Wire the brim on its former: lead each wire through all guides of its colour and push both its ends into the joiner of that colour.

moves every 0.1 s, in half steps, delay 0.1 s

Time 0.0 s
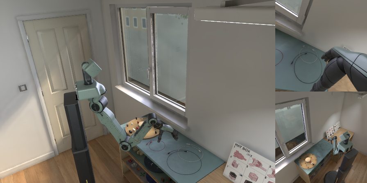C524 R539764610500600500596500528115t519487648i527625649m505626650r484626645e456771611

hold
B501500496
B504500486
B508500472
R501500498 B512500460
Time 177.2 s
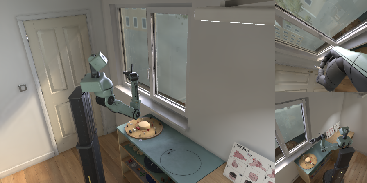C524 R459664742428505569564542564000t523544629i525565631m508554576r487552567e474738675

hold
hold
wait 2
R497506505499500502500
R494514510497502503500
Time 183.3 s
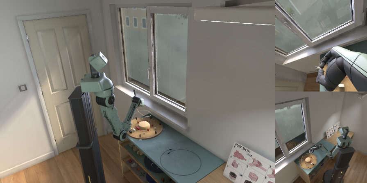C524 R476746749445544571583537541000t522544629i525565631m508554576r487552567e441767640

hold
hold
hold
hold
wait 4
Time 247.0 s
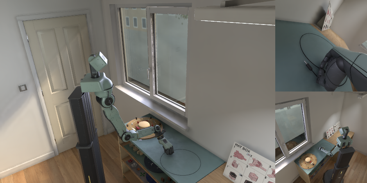C524 R549840652507599492561489421000t522542627i525566630m508552588r487548579e452766635

Rm500500496r500500496
Rm500500496r500500497
Ri500496498m500500496r500500497
Rm500500496r500501497
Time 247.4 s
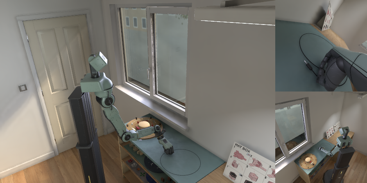C524 R549840652507599492561489421000t522543628i525566631m508552583r487548574e452766635

hold
R500496498m500501497r500501498
R498490499
R500492498m500501499r500501498
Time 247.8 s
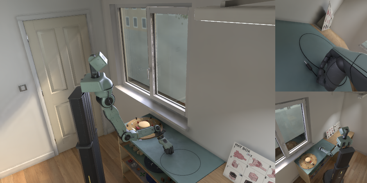C524 R549840652507599492561489421000t522543628i525566631m508552579r487549571e452766635

R500496500
hold
hold
R500484500t501505498i501494498r500500501
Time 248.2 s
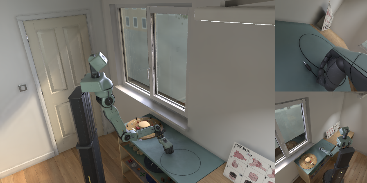C524 R549839652507599491561489421000t522543628i525566631m508553578r487550569e452766634

R500466500t501510496i502490495m500500501
R500452498t502515492i503485491m500501500
R500446500t502516492i503485490m500501499r500501499
R500452500i503484490m500501498r500501498
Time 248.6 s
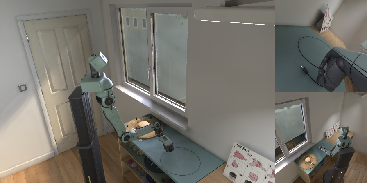C524 R549831652507599492561489421000t522544628i525565631m508554578r487550570e450767634

R500462500m500500498
R500478500
hold
hold
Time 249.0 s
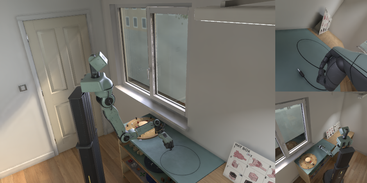C524 R549824652507599492561489421000t522544628i525565631m508554576r487551568e450767633

hold
hold
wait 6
R503492505498498500500
R509482510496496499500
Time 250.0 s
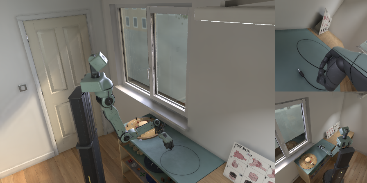C524 R549824652506599491561489421000t522544628i525565631m508554576r487551568e450767633

R515468521493492498500
R522454532489488497500
R529438542484484496500
R533428550482480494500
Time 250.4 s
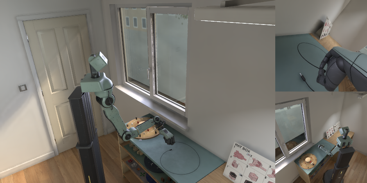C524 R553815657509598485566483427000t522544628i525565631m508554576r487551568e452766636

R533420552482480494500
R531418552482480494500
R528416553482480494500
R524414554480482495500
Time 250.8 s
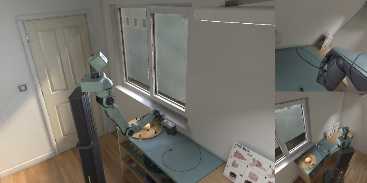C524 R561797668517595473576470442000t522544628i525565631m508554576r487551568e458762644

R519414553480484493500
R515414554482486492500
R511412553482486494500
R509412551482486494500
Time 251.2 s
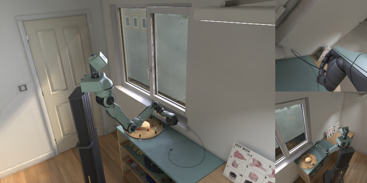C524 R565777680525589462580459456000t522544628i525565631m508554576r487551568e462757653

R504410550482488494500
R499410548482490494500
R497408546482490492500
R493408547482490492500
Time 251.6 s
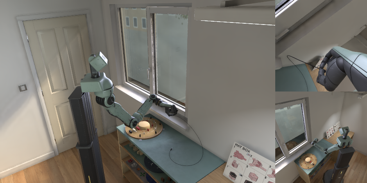C524 R566757690532582452581450470000t522544628i525565631m508554576r487551568e466752662

R489408546484492494500
R486408545484494494500
R481408542484494494500
R477408539482496494500t504515493i504484489r500501499
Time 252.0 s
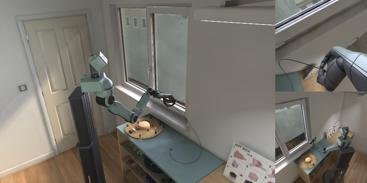C524 R565738699538574445581444480000t522544628i525565631m508554576r487551568e467745671

R474408535484496496500
R471408534484498496500
R467408533484498496500
R465410531484498496500
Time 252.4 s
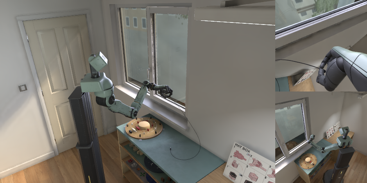C524 R558715708543564437579439491000t522544628i525565631m508554576r487552567e467738680

R464410528486500495500
R459410525486500495500
R456412521487500497500
R453414518487502497500
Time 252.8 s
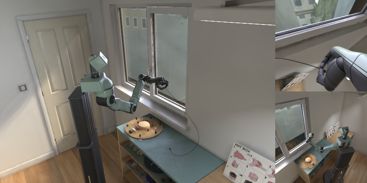C524 R550695714545556430577436498000t522544628i525565631m508554576r487552567e465730689

R450414516489504497500
R448414515489504499500
R447416511489504499500
R448422507489504499500
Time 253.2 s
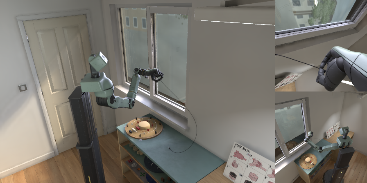C524 R538675717544549425576435502000t522544628i525565631m508554576r487552567e462722697

R467454502
R490486500
hold
hold
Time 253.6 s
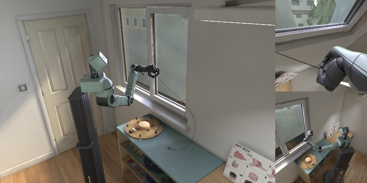C524 R532666718543546423576435503000t522544628i525565631m508554576r487552567e459717701

hold
hold
hold
hold
